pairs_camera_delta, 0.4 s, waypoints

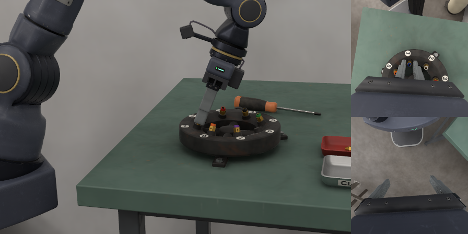R -311 -88 678, 2 95 30, 89 -16 43, 110. L 51 -1 1144, -35 91 23, 13 -20 97, 19. Camera 408, -2 -95 -30

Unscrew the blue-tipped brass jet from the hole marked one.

R: position x=+0 y=+0 z=+0 rotation rx=+0.0 ry=+0.0 rz=-0.1 | L: position x=+0 y=+0 z=+1 rotation rx=-17.4 ry=+45.3 rz=+11.8
